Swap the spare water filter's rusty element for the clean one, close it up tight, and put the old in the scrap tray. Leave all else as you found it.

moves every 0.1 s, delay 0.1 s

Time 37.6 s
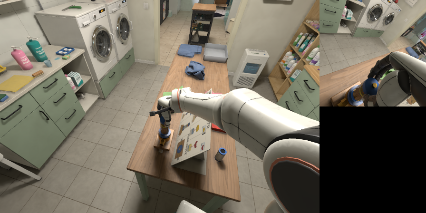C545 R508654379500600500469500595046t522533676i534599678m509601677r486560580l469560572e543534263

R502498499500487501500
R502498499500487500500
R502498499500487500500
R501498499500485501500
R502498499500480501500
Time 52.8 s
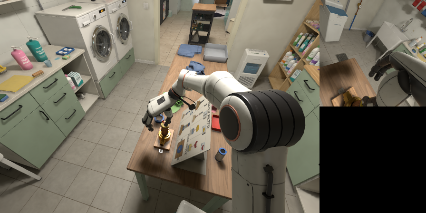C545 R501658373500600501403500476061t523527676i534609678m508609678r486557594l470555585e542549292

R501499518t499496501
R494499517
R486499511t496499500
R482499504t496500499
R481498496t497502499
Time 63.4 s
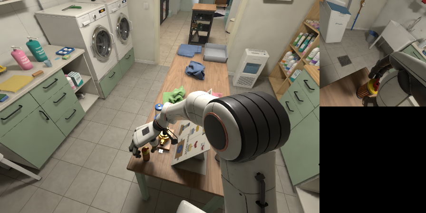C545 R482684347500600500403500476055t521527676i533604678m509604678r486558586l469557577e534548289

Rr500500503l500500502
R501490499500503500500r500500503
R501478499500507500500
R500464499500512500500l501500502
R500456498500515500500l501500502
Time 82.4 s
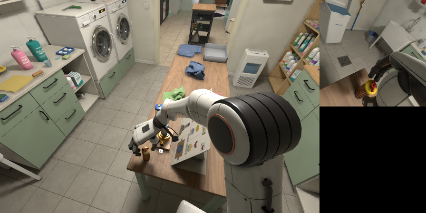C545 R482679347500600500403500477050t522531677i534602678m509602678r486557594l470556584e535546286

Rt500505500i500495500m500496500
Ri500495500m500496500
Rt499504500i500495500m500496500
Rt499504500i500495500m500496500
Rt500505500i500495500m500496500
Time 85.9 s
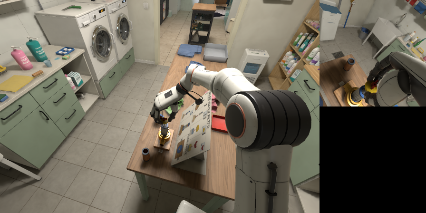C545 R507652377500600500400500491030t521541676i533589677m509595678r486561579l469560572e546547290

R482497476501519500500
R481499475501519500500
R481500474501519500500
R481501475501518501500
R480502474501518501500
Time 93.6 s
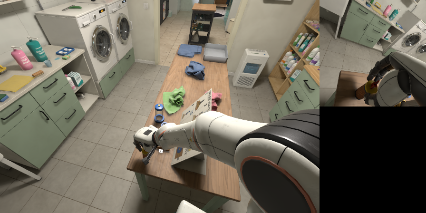C545 R482679347500600500428500569036t520538677i534593678m508597678r486561579l469560572e537536266

Rt501489500i500512500m501510500r500500505l501497507
Rt501492500i500510500m501507500r500498505l500498505
Ri499505500m501503500r500497509l501498507
Rl501499506
Rr499501505
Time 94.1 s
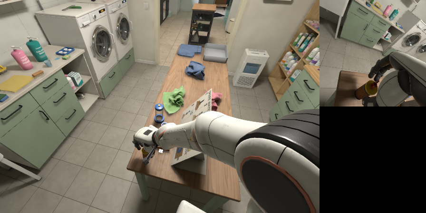C545 R482680347500600500428500570056t521528677i534605678m509606678r486558588l469557580e537536266

R500498500r500500503
R500495499r500500503l501499502
R501491500500498500500r500499502
R501489501500493500500r500499502
R501489502500487500500
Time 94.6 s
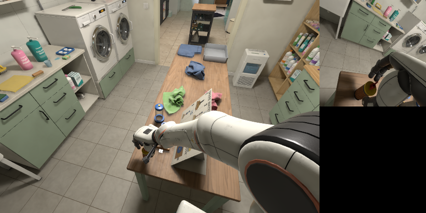C545 R482676347500600501425499566056t521528677i533605678m509606678r486558593l470555585e538535265

R501493502500484500500
R501497502500480500500
R500499501499471500500
R501499500499463500500
R501500499499461500500
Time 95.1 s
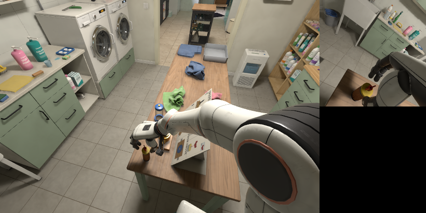C545 R481674348500600501403500524056t521528677i533605678m509606678r486557594l470555585e538539273

R501500499499460500500
R501500500499460500500
R502500501499464500500
R501500501498480500500
R500500501
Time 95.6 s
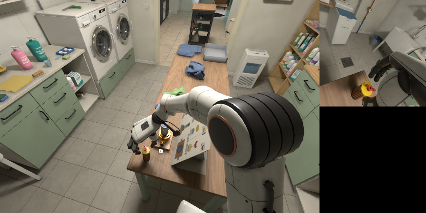C545 R482674348500600501408500461056t521528677i533605678m509606678r486557594l470555585e535546287

R500500500499500500500
hold
hold
R501499500t500502500i500498500m500499500
R501500500t500506500i500494500m500495500
hold
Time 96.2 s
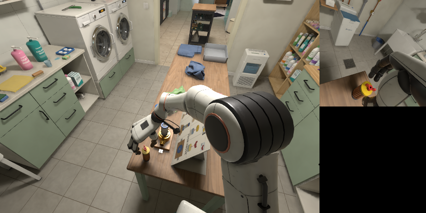C545 R482675349500600500408500461055t521529677i533604678m509605678r486557594l470555585e534547288

Rt500506500i500494500m500495500
R501499499t500505500i500494500m500495500
Rt500505500i500494500m500495500
Rt500505500i500494500m500495500
Rt500505500i500494500m500495500
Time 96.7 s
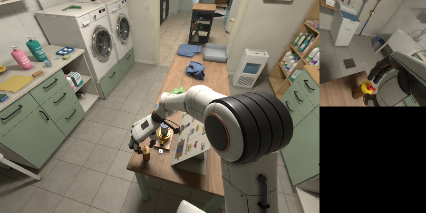C545 R482675349500600500408500461037t522537677i533594678m509597678r486557594l470555585e534547288

Rt500505500i500494500m500495500
Rt500505500i500494500m500495500
Rt500505500i500494500m500495500
Rt500505500i500494500m500495500
Rt499505500i500494500m500495500
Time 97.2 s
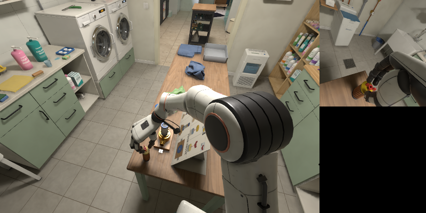C545 R482675349500600500408500461020t522545677i533585678m509589678r486557594l470555585e534547288

Rt499506500i500494500m500495500
Rt500506500i500493500m500495500
Rt500506500i500493500m500495500
Rt500506499i500495499m500495500
Rt500503499m500499500
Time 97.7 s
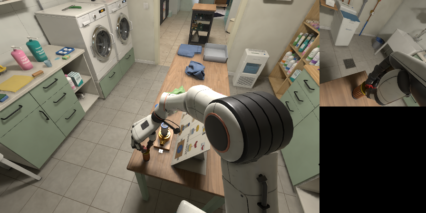C545 R482675349500600500408500461006t521551678i534576679m509582678r486557594l470555585e534547288

Rt501507497i499497498m500498498r500500498l500501498
Rt501511496i499495498m500496497r500500496l501500496
Rt502512496r500500496l501500496
Rr500500496l501501496
Ri498495498r500500496l501501496
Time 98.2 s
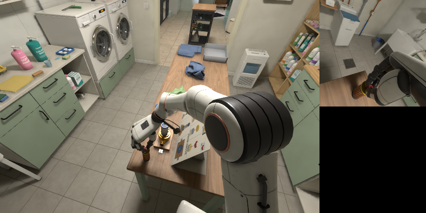C545 R482675349500600500408500461004t521553676i534575678m509582678r486557590l470555581e534547288

Rm499495498r500500496
R501498499t501510497r500501496l500501497
Rr500501496l500501497
R501498498
R501499496r499501496l500501497
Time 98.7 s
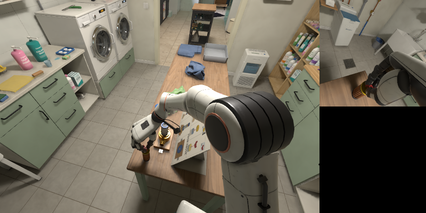C545 R482675349500600500408500461004t521553676i534575678m508582678r486557584l470557576e535547288

R502499495
hold
R501500498r500502498l500501498
hold
hold
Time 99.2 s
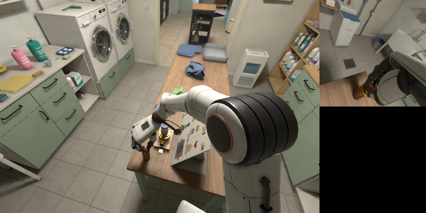C545 R483675347500600500408500462004t521553676i534575678m508582678r486559580l469559573e535546287

R501500499r499502499
hold
hold
R500499499t501509498m500496498
Rt501504499i500498499m500498499
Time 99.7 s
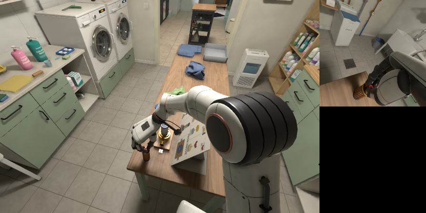C545 R483675347500600500408500461004t521553676i534575678m508582678r485561579l469559572e535546287

Rt500499500i500501500m500501500r500499500
hold
Rt500499500i500502500m500502500
Rt500498500i500502500m500503500r500501500
Rt500496500i500505500m500505500r500500501l500500501
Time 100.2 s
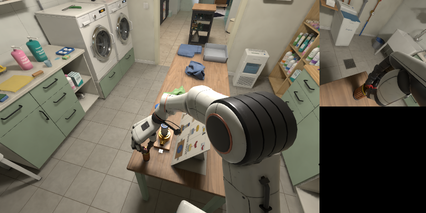C545 R483675347500600500408500461008t521551677i534577678m509584678r486560579l469559572e535546287

Rt500490500i500515500m500510500r500499502l500499502
Rt501486500i499516500m500514500r500497509l501497507
Rt501483500i500517500m500517500r500498506l502496507
Rt500486500i500515500m500514500r500499505l501498508
Rt500491500m500507500r500500503l501499505
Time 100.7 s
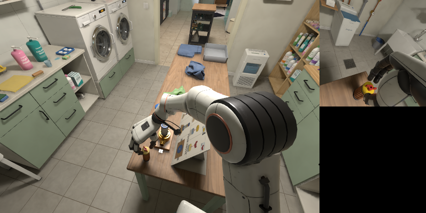C545 R483675347500600500408500461048t521532677i534599678m509604678r486558587l470555580e535546287

Ri500506500m500501500l500501504
Rr500500503l501500503
Rr500500503
R501499499500495500500r500500503
R500499499500489500500r500500503
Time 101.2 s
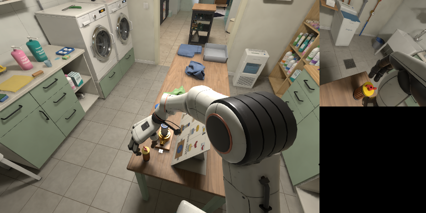C545 R483675348500600500409500459056t521528677i534605678m509605678r486557592l470555585e534547288

R500500499500487500500
R500501500500486500500
R501505499500490500500
R501508499
R501509499
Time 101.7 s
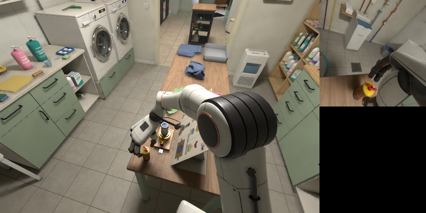C545 R482677347499600500418500442056t521528677i534605678m509605678r486557594l470555585e532550292

R500507500
R500504499
hold
hold
hold
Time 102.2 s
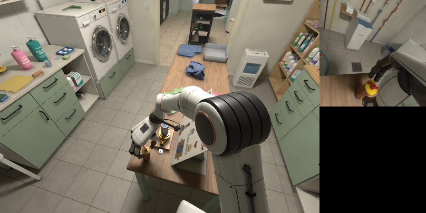C545 R482679347499600500418500442056t521528677i534605678m509605678r486557594l470555585e532551293

R500499500t500502500i500498500m500499500
Rt500506500i500495500m500495500
Ri500495500
Rt500505500i500495500m500495500
Rt500504500i500495500m500495500
Rt500504500i500495500
